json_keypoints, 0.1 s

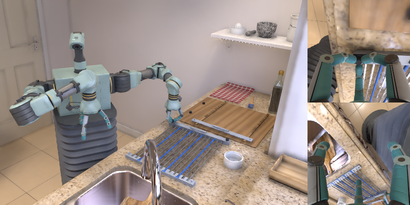R 334 -18 442, 0 0 -100, -80 60 0, 142, tips 0 -82 147, 71 41 147, -71 41 147. L 130 504 275, 0 0 -100, 42 91 0, 13, tips 0 15 132, 13 -7 132, -13 -6 131. Base. Camera 1530 -234 1128, -83 36 -42, 39 92 2
{"right": {"points": [334.0, -18.1, 562.3, 398.7, -66.7, 442.2, 268.7, 30.2, 442.4], "thumb": [0.0, -81.8, 146.7], "index": [70.7, 40.8, 146.7], "middle": [-70.7, 40.8, 146.7]}, "left": {"points": [130.0, 504.1, 395.1, 137.2, 519.1, 275.1, 123.2, 488.9, 275.1], "thumb": [0.0, 14.9, 131.6], "index": [12.7, -7.2, 132.3], "middle": [-13.0, -6.4, 130.8]}, "base": [0.0, 0.0, 0.000]}

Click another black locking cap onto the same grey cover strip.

{"right": {"points": [334.3, -18.0, 562.2, 398.9, -66.6, 442.1, 269.0, 30.2, 442.3], "index": [70.7, 40.8, 146.8], "middle": [-70.7, 40.8, 146.8]}, "left": {"points": [130.2, 504.6, 394.6, 138.5, 522.3, 274.6, 121.9, 486.7, 274.6], "thumb": [0.0, 18.9, 131.6], "index": [16.7, -9.3, 132.3], "middle": [-16.0, -8.4, 130.8]}, "base": [0.1, -0.1, 0.000]}
